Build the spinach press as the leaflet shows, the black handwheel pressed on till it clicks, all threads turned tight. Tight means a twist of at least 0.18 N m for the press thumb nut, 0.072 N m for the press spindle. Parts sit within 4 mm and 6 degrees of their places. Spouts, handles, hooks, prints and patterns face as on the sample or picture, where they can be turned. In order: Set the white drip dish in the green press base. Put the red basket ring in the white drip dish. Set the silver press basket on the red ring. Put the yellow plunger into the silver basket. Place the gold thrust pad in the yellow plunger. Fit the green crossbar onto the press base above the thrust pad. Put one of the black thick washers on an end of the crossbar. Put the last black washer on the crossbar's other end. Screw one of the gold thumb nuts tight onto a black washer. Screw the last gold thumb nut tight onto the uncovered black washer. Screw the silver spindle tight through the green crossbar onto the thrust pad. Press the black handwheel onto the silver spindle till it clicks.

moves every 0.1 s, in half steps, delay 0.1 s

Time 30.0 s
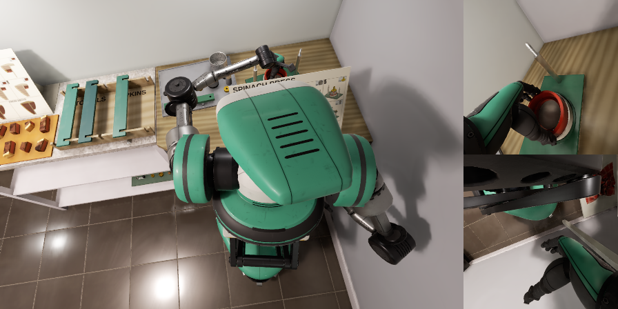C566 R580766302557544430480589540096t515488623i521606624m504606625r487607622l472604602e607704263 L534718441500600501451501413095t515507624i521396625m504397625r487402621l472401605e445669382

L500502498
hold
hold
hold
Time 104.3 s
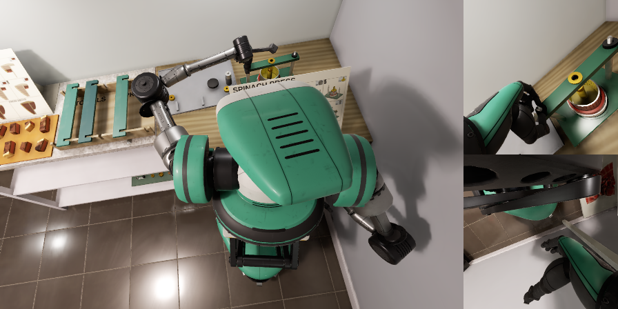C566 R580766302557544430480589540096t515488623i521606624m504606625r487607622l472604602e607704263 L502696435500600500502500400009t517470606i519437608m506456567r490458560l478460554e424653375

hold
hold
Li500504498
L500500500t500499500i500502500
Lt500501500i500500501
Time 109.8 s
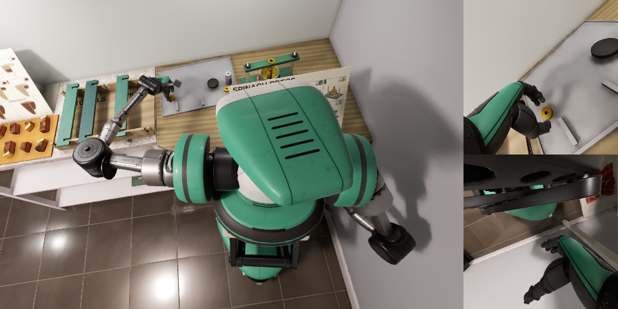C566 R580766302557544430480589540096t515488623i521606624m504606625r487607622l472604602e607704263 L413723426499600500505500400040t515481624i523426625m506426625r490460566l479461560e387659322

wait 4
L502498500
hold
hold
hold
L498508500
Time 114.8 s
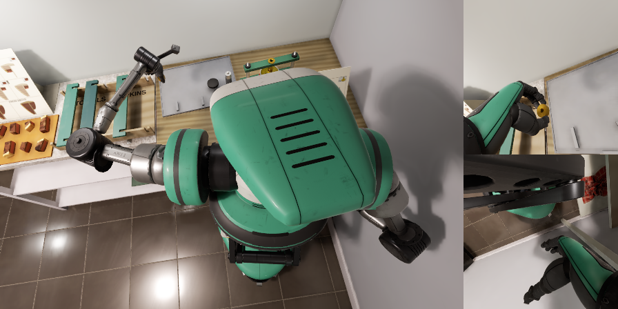C566 R580751302557544430480589540096t515488623i521606624m504606625r487607622l472604602e609691264 L413693426500600500547500412022t515471624i524434625m506435625r490457556l478458551e388649326

B500499498
B501497488
B503494472
B504491455
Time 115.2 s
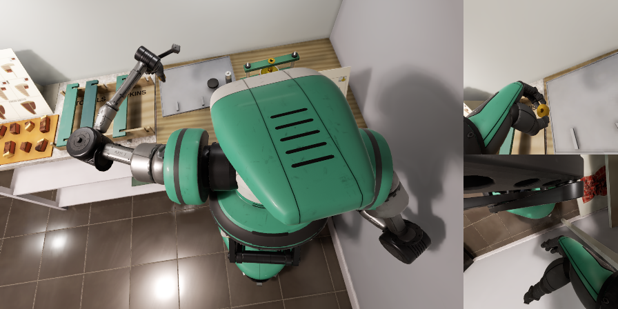C566 R580751300555544429481589541096t515488623i521606624m504606625r487607622l472604602e609691261 L416693428500600500545500411022t515471624i524434625m506435625r490457556l478458551e391649331

B505487443
B505485434
B506484430
B506485430
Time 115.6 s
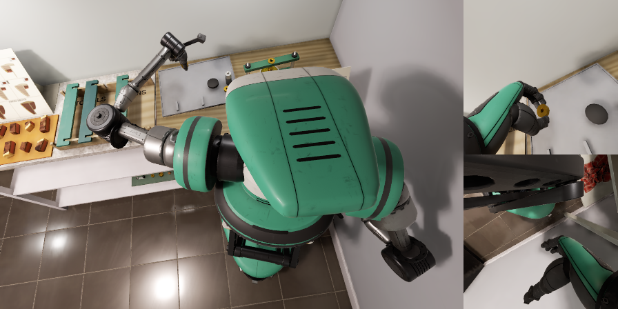C566 R586751291542544421488589543096t515488623i521606624m504606625r487607622l472604602e607691246 L446693445500600500529500404022t515471624i524434625m506435625r490457556l478458551e405649355

B505486435
B504488444
B504490457
B503494472
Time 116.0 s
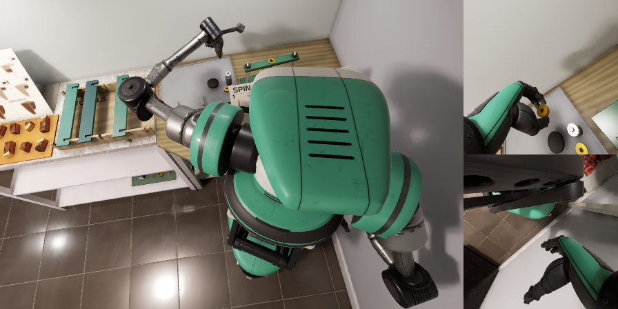C566 R590751280527544414496589545096t515488623i521606624m504606625r487607622l472604602e603691232 L480693456500600500511500401022t515471624i524434625m506435625r490457556l478458551e422649373

hold
hold
Lt500482495m500507498
hold
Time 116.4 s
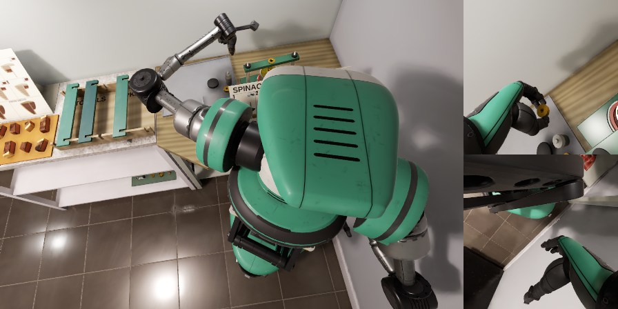C566 R590751278524544413498589545096t515488623i521606624m504606625r487607622l472604602e602691231 L486693458500600500508500400022t515471624i524434625m506435625r490457556l478458551e424649376

hold
hold
hold
hold
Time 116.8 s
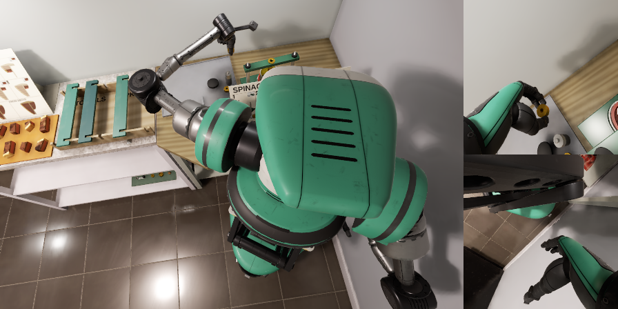C566 R590751278524544413498589545096t515488623i521606624m504606625r487607622l472604602e602691231 L486693458500600500508500400022t514471624i524434625m506434625r490457556l478458551e424649376

L500496500
L500484500t503483494m500509496
L504472499500498500500
L519460495500486500500
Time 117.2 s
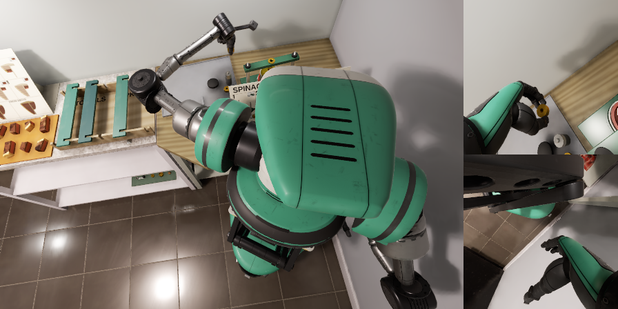C566 R590751278524544413498589545096t515488623i521606624m504606625r487607622l472604602e602691231 L486691458500600500508500400022t514471624i524434625m506434625r490457556l478458551e424649376

L539458491500472500500
L553468491500462500500
L561480491500460500500
L565488489500460500500
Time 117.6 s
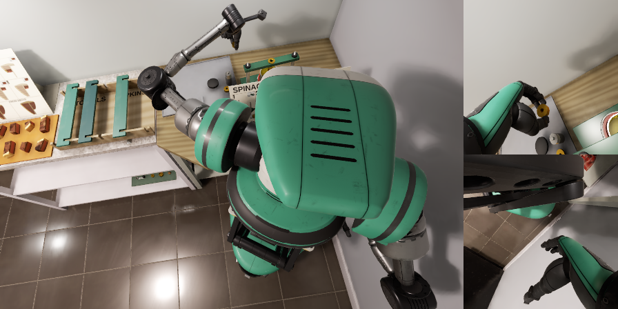C566 R590751278524544413498589545096t515488623i521606624m504606625r487607622l472604602e602691231 L494684456501600500528500404022t515471624i524434625m506434625r490457556l478458551e434655385

L565490489498460500500
L563492487498458500500
L565494487500460500500e581496543
L565494489500462500500e566450539
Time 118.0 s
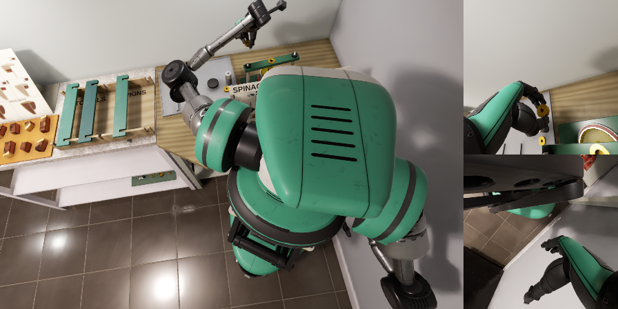C566 R590751278524544413498589545096t515488623i521606624m504606625r487607622l472604602e602691231 L508682454501600500555500417022t515471624i524434625m506434625r490457556l478458551e451658395

L563490489500464500500e557416535
L559490490500462500500e560406528
L561490487498460500500e573410522
L563490489498460500500e577422513
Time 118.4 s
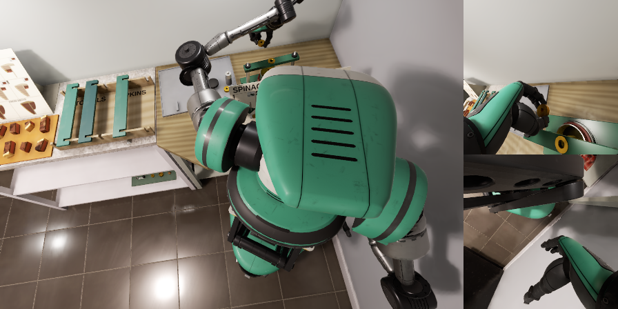C566 R590751278524544413498589545096t515488623i521606624m504606625r487607622l472604602e602691231 L521681452501600500576500435022t515471624i524434625m506434625r490457556l478458551e465640402

L563490489500460500500e587432507
L563492489500460500500e589446501
L565492487500460500500e595458496
Re500500502 L565492487498460498500e595464488
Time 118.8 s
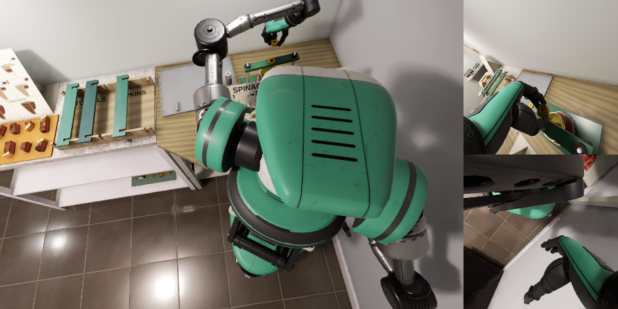C566 R590751278524544413498589545096t515488623i521606624m504606625r487607622l472604602e602691231 L532679450500600500590500457022t515471624i524434625m506434625r490457556l478458551e479631402

Re500500500 L565494487498460498500e598472481
L561502489500460500500e598486479
Re498500500 L557518488500462500500e595502473
L541526491500474498500e566512482
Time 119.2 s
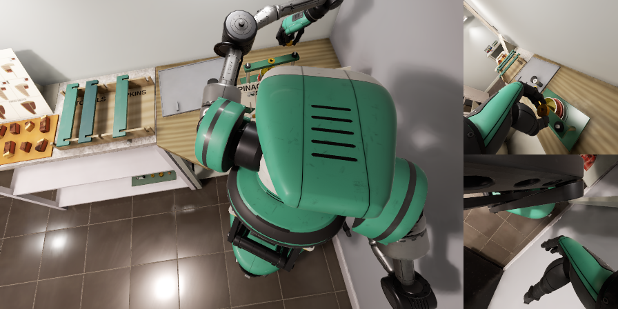C566 R590751278524544413498589545096t515488623i521606624m504606625r487607622l472604602e602691231 L547679447501600500599499489022t515471624i524434625m506435625r490457556l478458551e504625397

L520530497500488498500e531514493
L504520501e508510499
L500508500500500500500
hold
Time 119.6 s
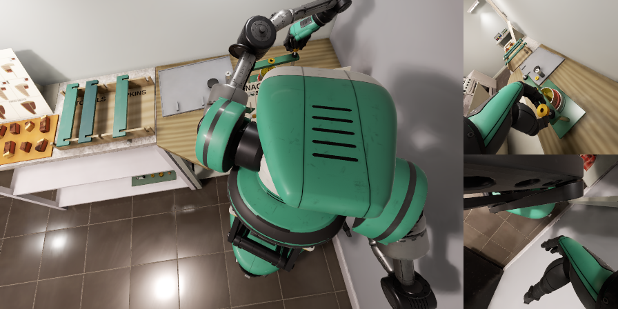C566 R590751278524544413498589545096t515488623i521606624m504606625r487607622l472604602e602691231 L551684447501600500600499498022t515471624i524434625m506435625r490457556l478458551e509628396

hold
L502502500
L502504502502500502500
L502508502
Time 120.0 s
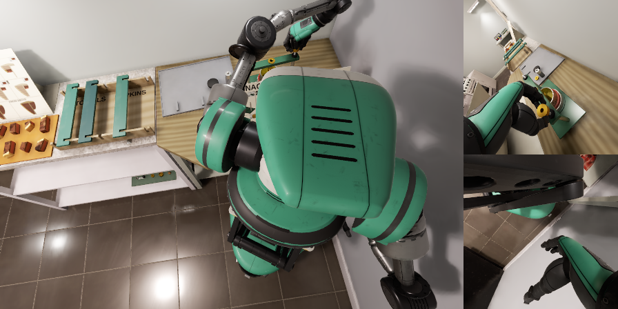C566 R590751278524544413498589545096t515488623i521606624m504606625r487607622l472604602e602691231 L552684446501600500600499498022t515471624i524434625m506435625r490457556l478458551e509628396

L502512500
L500514500
L500514500
L500510500
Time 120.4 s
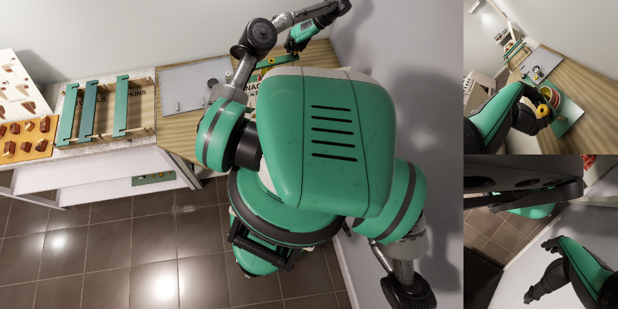C566 R590751278524544413498589545096t515488623i521606624m504606625r487607622l472604602e602691231 L552687447500600501600500498022t515471624i524434625m506435625r490457556l478458551e510629396

Lt502482495m500507498
L500498500
hold
L500498500500502500500t502483495
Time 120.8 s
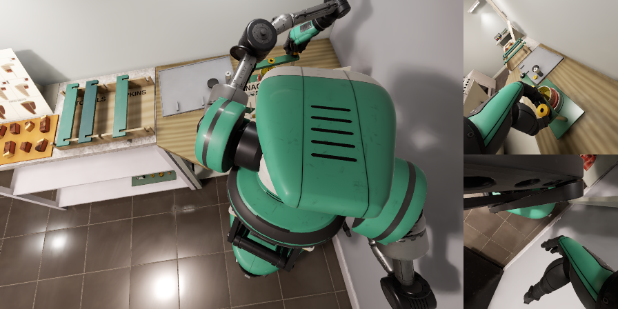C566 R590751278524544413498589545096t515488623i521606624m504606625r487607622l472604602e602691231 L552688447500600501600500498022t515471624i524434625m507434625r490457556l478458551e510630396

L500498500500514500500t502485496i498509498m500507498
L500498500500532500500t502487496i498508498m500506498
L500498498500556500500t502488497
L500498498502576500500t501489497i499508498m499505498e439460511
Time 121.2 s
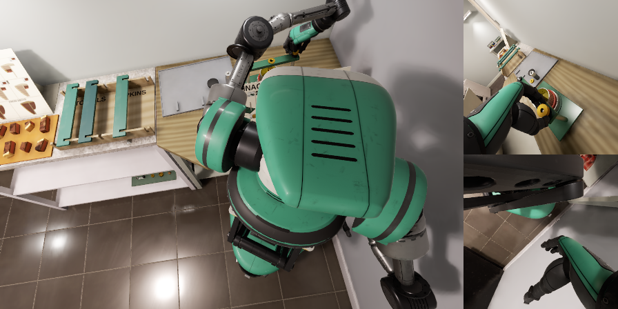C566 R590751278524544413498589545096t515488623i521606624m504606625r487607622l472604602e602691231 L552688446500600501597500476022t516471624i523433625m507434625r490457556l478458551e504627398

L500498500502592500500
L500498500500604500500t500489497i499507498
L500500498500608502500e407472504
L500500498500610502500t500490497m501504499
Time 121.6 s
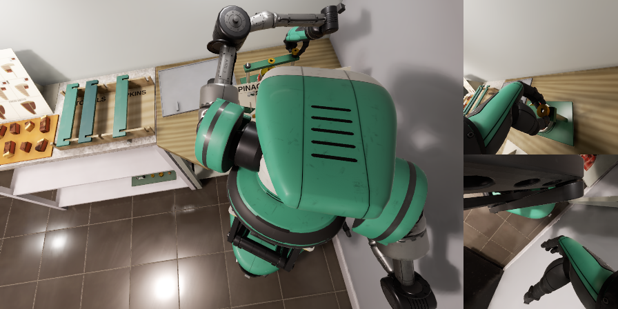C566 R590751278524544413498589545096t515488623i521606624m504606625r487607622l472604602e602691231 L552688446500600501556501417023t516471624i523433625m506434625r490457556l478458551e487619399

L500500498500610500500
L500500498500610500500e395502492
L500500498500610500500
L500500498500608500500
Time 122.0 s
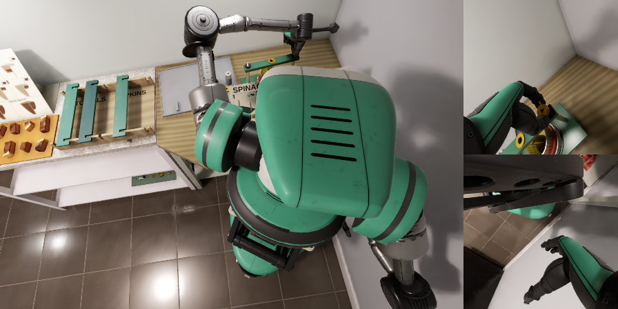C566 R590751278524544413498589545096t515488623i521606624m504606625r487607622l472604602e602691231 L551688446500600501490501401023t515471624i523433625m507434625r490457556l478458551e471619399

L500500498500600500500e437526491
L500500498500590500500
L500500498498582500500
L500500498498576500500
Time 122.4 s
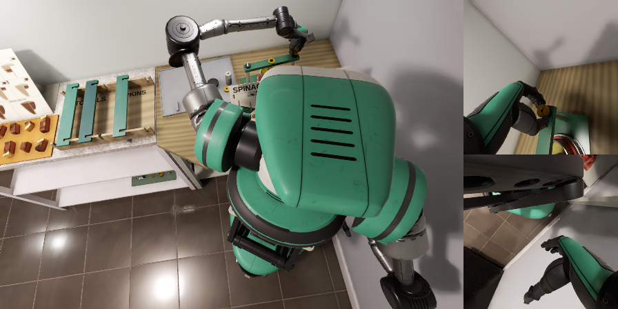C566 R590751278524544413498589545096t515488623i521606624m504606625r487607622l472604602e602691231 L551688446500600502428501431023t515471624i523433625m507434625r490457556l478458551e457624397

L500500498498574500500
L500500498498576500500
L500500498498582500500e525532514
L500500498500588500500
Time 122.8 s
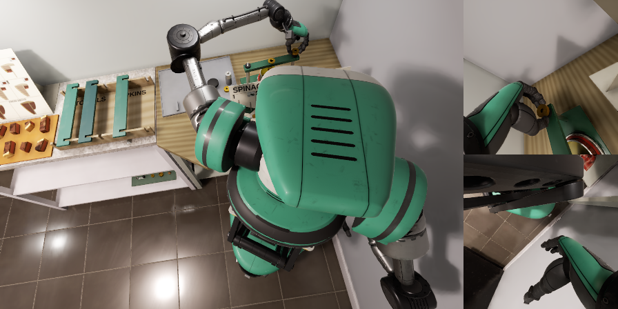C566 R590751278524544413498589545096t515488623i521606624m504606625r487607622l472604602e602691231 L551688446500600501401500485023t515471624i523433625m507433625r490457556l478458551e457633399

L500500498500598500500
L500498498500604500500
L500498498500596498500e598516517
L500498498500580500500t502490498i500506499m499505498
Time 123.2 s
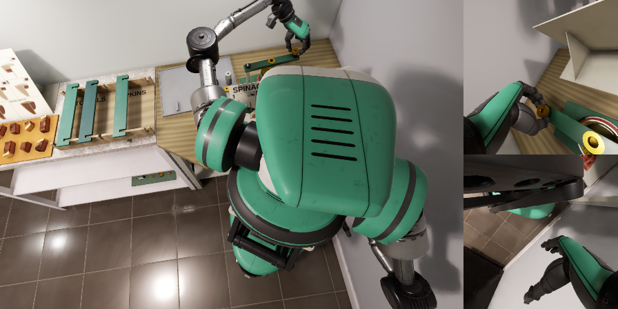C566 R590751278524544413498589545096t515488623i521606624m504606625r487607622l472604602e602691231 L551688447501600501415500552023t514472624i523434625m507434625r490457556l478458551e474638403

L500498498500558502500
L500498498500538502500t502492498i500504499m500503499
L500498498500520502500t500497499i500501500m501501500
Lt499500500i500499500m501499501
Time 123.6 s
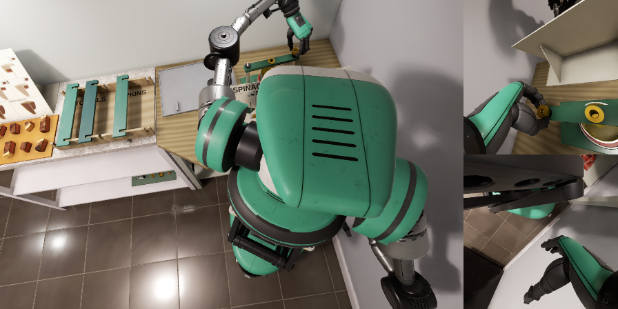C566 R590751278524544413498589545096t515488623i521606624m504606625r487607622l472604602e602691231 L551688447501600500434500576024t515473624i523434625m507435625r490457556l478458551e486639403

L498496498t499500500i499498500m500498500
Lt500501500i499497500m500497500
Lt500501500i500497500m500497500
Lt501505500i500494500m500493500r500501501l500501501
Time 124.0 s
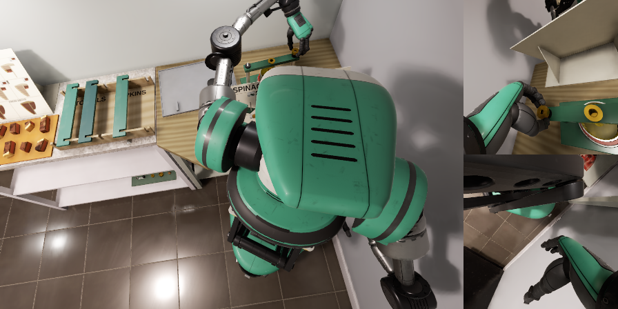C566 R590751278524544413498589545096t515488623i521606624m504606625r487607622l472604602e602691231 L551688446500600501435500576029t514475624i522431625m507432625r490457556l478458551e487639403

Lt501506500i501495500r500501502
Li501496500r500502506l500501504
Li501498500r500501504l501503505
L500500500500496500500r500502507l501501506
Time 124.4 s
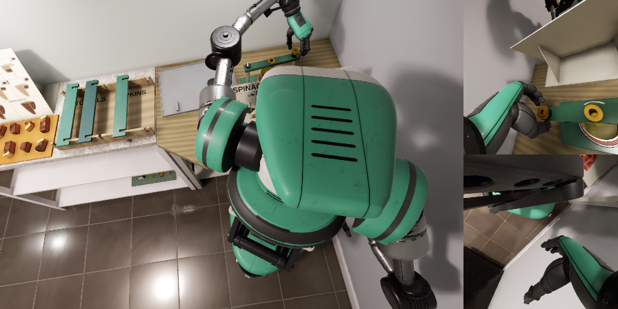C566 R590751278524544413498589545096t515488623i521606624m504606625r487607622l472604602e602691231 L551688446500600501435499576040t515481624i524426625m507426625r490459560l478460554e487639403

L500502502500486500500
L500504502500470500500r500501504l500499503
L500502502500446500500l500500502e426490497
L500500500502426500500r500500501
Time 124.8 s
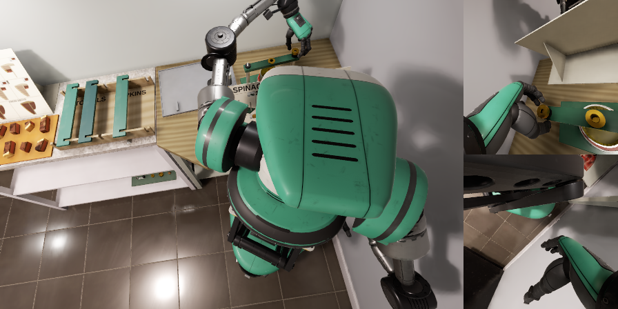C566 R590751278524544413498589545096t515488623i521606624m504606625r487607622l472604602e602691231 L551689447499600501420499560040t515481624i524426625m507426625r490460565l478460559e478639403

L498498498502410500500
L500498498500400498500e405476480
L502498498500402498500
L502498498500410498500
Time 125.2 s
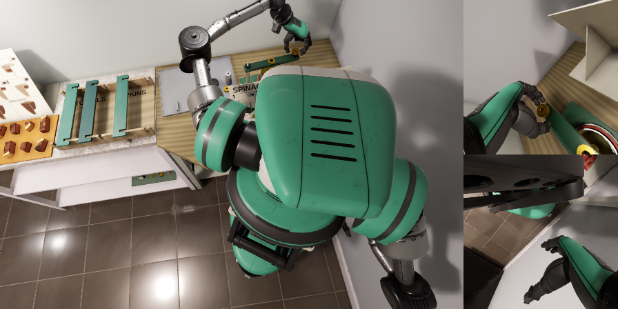C566 R590751278524544413498589545096t515488623i521606624m504606625r487607622l472604602e602691231 L551689447499600501400499505040t515481624i524426625m507426625r490460566l478461559e463635401

L502498498502418498500
L500498500502422498500e483454485
L500498500500424498500
L502498500500422500500
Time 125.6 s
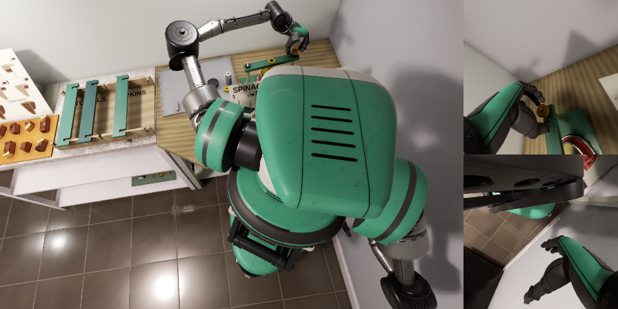C566 R590751278524544413498589545096t515488623i521606624m504606625r487607622l472604602e602691231 L551688446500600501418501443040t515481624i524426625m507426625r490460566l478461559e456625397

L502500500500418500500
L500498500502412500500
L500498500502402498500e560468506
L502498502500394498500
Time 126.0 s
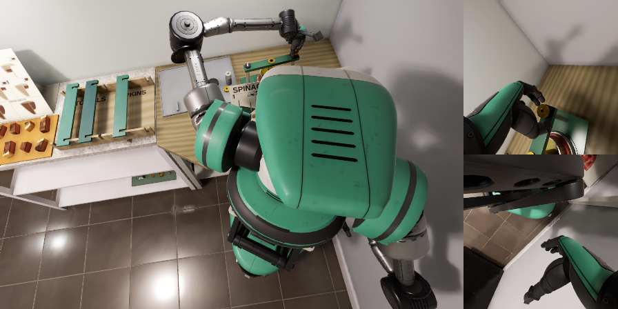C566 R590751278524544413498589545096t515488623i521606624m504606625r487607622l472604602e602691231 L551688446501600501467501406040t515481624i524426625m507426625r490460566l478461559e463619397

L502498502500390500500
L502500500498388500500e603490507
L502500498498386500500
L502498498498388500500t500497500i500503500m500503500
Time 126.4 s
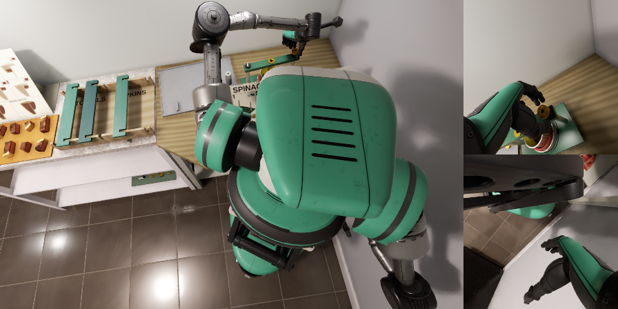C566 R590751278524544413498589545096t515488623i521606624m504606625r487607622l472604602e602691231 L551688447501600501545501410040t515481624i524426625m507426625r490460566l478461559e483617399

L502500498498388500500t500496500i500502500m499502500e603526496
L500502498498390500500t500491499i500504500m499504499r500499498l501500498
L501500496498402500500t500499500i500501500m500501500r499500500l501500500
L501500496496420501500t500496499i500503499m500503499r500500499l500500499
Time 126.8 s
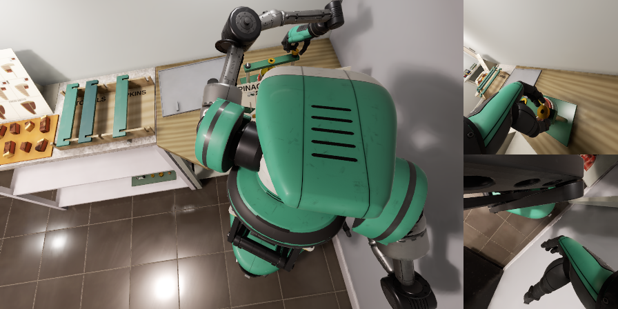C566 R590751278524544413498589545096t515488623i521606624m504606625r487607622l472604602e602691231 L551688447500600502594500467031t515475624i524429625m506429625r490459565l479461558e502623398

L500500498498442500500t500500501i500502500m500502500r500500501l500500501
L500500500500462500500t500497500i500504500m500504500r500500501
L498500500500480500500m500504501
Lt500499500i500499500m500499500
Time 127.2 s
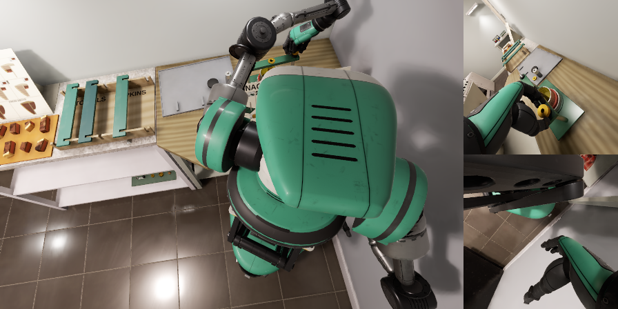C566 R590751278524544413498589545096t515488623i521606624m504606625r487607622l472604602e602691231 L551688446500600501600500498027t515474624i524433625m506432625r490460566l479461559e509629396

L500500500t500495499i500501500m500501499r500500499
Lt501490498i499503500m500502499r500500497l500500497
L500500500500504500500t501488497i499505499m500504499l501500497
L498500500500518500500r500500497e486484502
